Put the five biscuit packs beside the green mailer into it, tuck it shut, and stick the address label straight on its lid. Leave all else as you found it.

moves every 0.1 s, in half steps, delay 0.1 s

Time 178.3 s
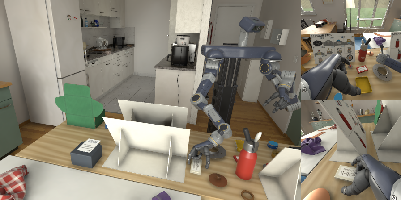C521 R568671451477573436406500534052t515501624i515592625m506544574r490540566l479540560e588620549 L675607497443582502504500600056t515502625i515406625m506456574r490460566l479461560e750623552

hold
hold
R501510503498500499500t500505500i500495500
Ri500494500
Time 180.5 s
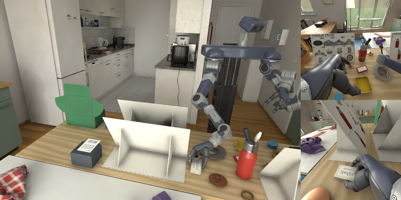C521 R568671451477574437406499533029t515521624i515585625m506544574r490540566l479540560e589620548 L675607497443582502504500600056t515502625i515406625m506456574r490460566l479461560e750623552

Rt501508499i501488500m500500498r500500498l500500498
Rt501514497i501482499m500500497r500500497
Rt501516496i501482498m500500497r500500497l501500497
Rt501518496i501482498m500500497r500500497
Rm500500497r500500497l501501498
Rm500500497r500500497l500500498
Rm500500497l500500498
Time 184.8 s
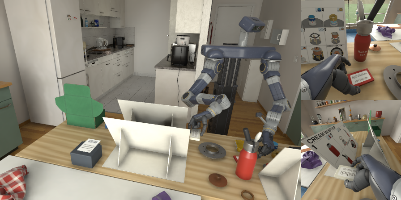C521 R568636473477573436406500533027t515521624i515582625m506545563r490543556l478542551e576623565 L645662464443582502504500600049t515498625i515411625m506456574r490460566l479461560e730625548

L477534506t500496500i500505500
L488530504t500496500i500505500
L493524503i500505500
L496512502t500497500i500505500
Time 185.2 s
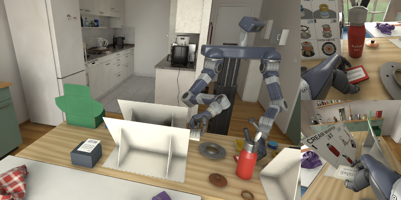C521 R568636473477573436406500533027t515521624i515582625m506545563r490543556l478542551e576623565 L639671465443582502504500600042t515493625i515417625m506456574r490460566l479461560e724625547

Lt499497500i500505500
Li500505500
L501504503t499496500i500505500
Li500505500
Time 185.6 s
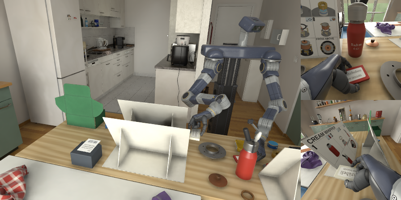C521 R568636473477573436406500533027t515521624i515582625m506545563r490543556l478542551e576623565 L638672465442582502504500600038t516492625i515422625m506456574r490460566l479461560e724625547

Lt499496500i500505500
Lt499497500i500503500
Lt499490499i500509498m500500498r500499498l500500498
R503494502500498500500 L501500506t500483499i501516497m500500497r500500497l500500497
R514482504501492503500e492494502 L502482504t500482498i502517496m500500497l501500497
R528464509499484504500e487492506 L502458504t500481498i502518497m500500497r500500497l501499497
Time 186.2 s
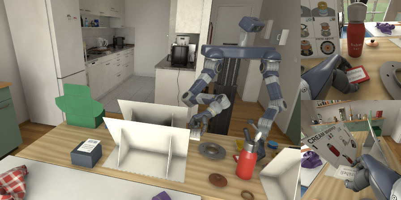C521 R569636473478573436405500532027t515521624i515582625m506545563r490543556l478542551e576623565 L638672465443582502504500600034t516490625i515425625m506456572r490460564l479461558e724625547

R542448513498474506500e485494509 L507432504m500500497r500500497
R550438516497468508500e483492511 L513420509m500500497r500500497l500500498e522490488
R554434516497466508500e484488506 L528420519499504497500m500500497r500500497l500500498
R552434515499466509500e483484501 L547428531499506494500
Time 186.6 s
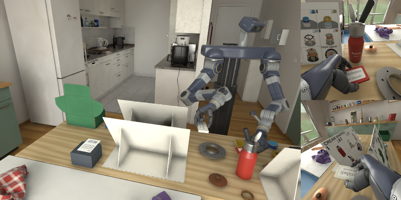C521 R578624476488571431401495512027t515521624i515582625m506545563r490543556l478542551e573621567 L640657467443582502504500600034t515489625i515425626m506456568r491460560l479460555e727624546

R553434513499466509500e483480496 L562442540499508494500t502481498i502518496m500500497r500499497l500499498
R553434513497466508500e483478493 L573452545500508493500
R552434515497466508500e482476491 L576456548500508493500m500500497r499499498l500499498
R552434515499466509500e484474485 L574458548500510493500
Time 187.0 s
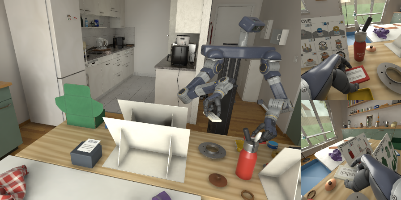C521 R590610479502570429402488486027t515521624i515582625m506545563r490543556l478542551e569617567 L654644475447585504509501600034t516490625i515425626m506456565r491459557l479460552e737626550

R552432512500466507500e486470481 L574458548500510493500m500499498r499499499l500499499
R552434512498466506500e487468480 L575458546500510493500
R553434513497466508500e485466478 L575458546500510493500
R553434513497466508500e490466475 L574458548501510491500r500498500
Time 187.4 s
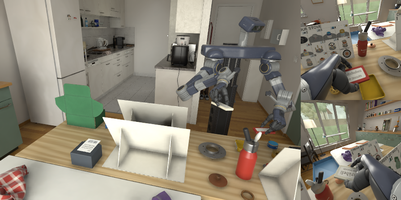C521 R602595481516570431409483461027t515521624i515582625m506545563r490543556l478542551e565610563 L670635486452588506515502599034t516490625i515425626m506455562r490458556l478458551e747629557

R552434512497466508500e491462473 L574458548501510491500
R550438511499468509500e493462471 L570460543500508493500
R538452511498474506500e497468479 L555468533501506496500
R526468508499482502500 L535478523502506497500
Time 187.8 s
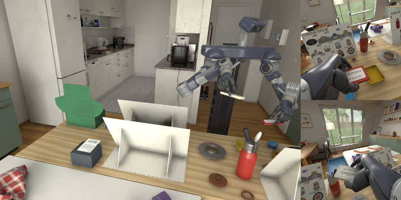C521 R613582484528571435423476441027t515521624i515582625m506545563r490543556l478542551e563602557 L686627495458590508521501598034t516490625i515425626m506455562r490457556l478458551e754629563

R511482505500492500500 L517490514
R503494502500498500500
hold
hold
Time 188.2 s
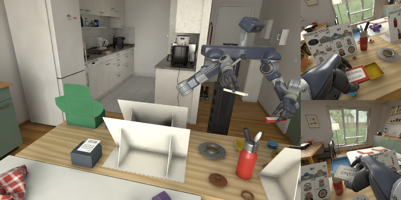C521 R616579484532571437427476436027t515521624i515582625m506545563r490543556l478542551e563599555 L689625498459591510523500597034t516490625i515425626m506455562r490457556l478458551e756629564

hold
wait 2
R498498503
hold
R501498503
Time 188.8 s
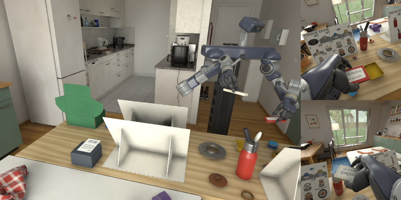C521 R616579485532571437427476436027t515521624i515582625m506545563r490543556l478542551e563599555 L689625497459591510523500597034t516490625i515425626m506455562r490457556l478458551e756628564

hold
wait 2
B499497500
B498492499
B496487498
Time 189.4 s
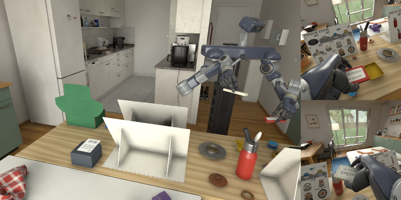C521 R615579485531571437427476436027t515521624i515582625m506545563r490543556l478542551e563599555 L688625498459590510523500597034t516490625i515425626m506455562r490457556l478458551e756628564

B495482497
B494478497
B492474496
L499498502 B491471495
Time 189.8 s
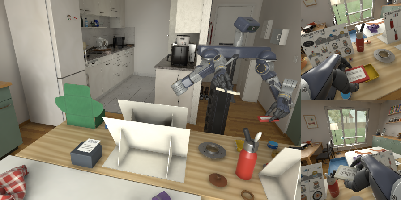C521 R605579487531571437426476437027t515521624i515582625m506545563r490543556l478542551e555599558 L678625500459591510524500597034t516490625i515425626m506455562r490457556l478458551e748629565

B490467495
B489463495
B488459494
B487456493
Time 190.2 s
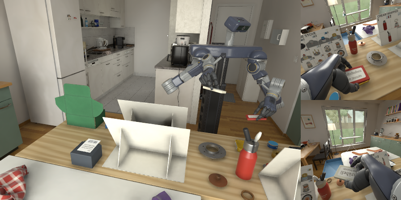C521 R588579493530571436425476438027t515521624i515582625m506545563r490543556l478542551e539599564 L661625504459590511526500597034t516490625i515425626m506455562r490457556l478458551e732628568

B486452492
B485449492
B484446492
B483444492
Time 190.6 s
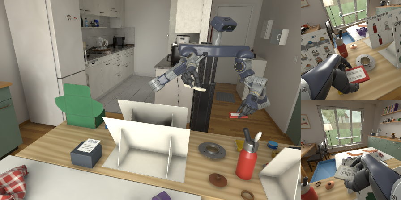C521 R563579501528571435424476440027t515521624i515582625m506545563r490543556l478542551e517599573 L636625510459591512528500596034t516490625i515425626m506455562r490457556l478458551e710628572

B483441491
B482439491
B481437490
B481435490
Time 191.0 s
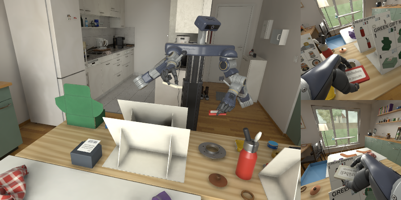C521 R533579511527571435422476442027t515521624i515582625m506545563r490543556l478542551e489599584 L607625518460591513531500595034t516490625i515425626m506455562r490457556l478458551e683628578

B480433490
B479432490
B479431489
B480430489
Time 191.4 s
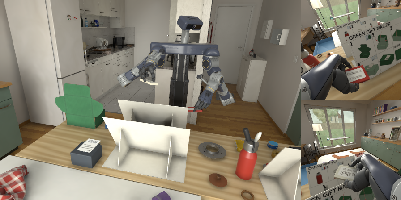C521 R499579524524571434420476445027t515521624i515582625m506545563r490543556l478542551e458599598 L573625529460591514534500594034t516490625i515425626m506455562r490457556l478458551e652628586

B479430490
B479430490
B479429489
B479430489
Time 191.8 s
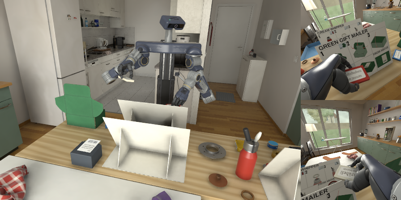C521 R465579538522571433418476447027t515521624i515582625m506545563r490543556l478542551e427599614 L539625541461591516537500593034t516490625i515425626m506455562r490457556l478458551e619628596

B479431489
B479431490
B480432490
B481434490
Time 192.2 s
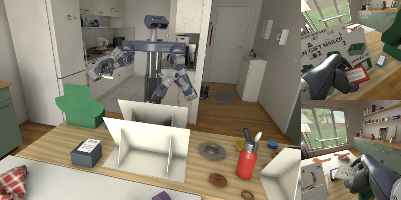C521 R431579554520571432417476450027t515521624i515582625m506545563r490543556l478542551e395599631 L505625554461591517540500592034t516490625i515425626m506455562r490457556l478458551e587628606

B481435490
B481437491
B482440491
B483442491
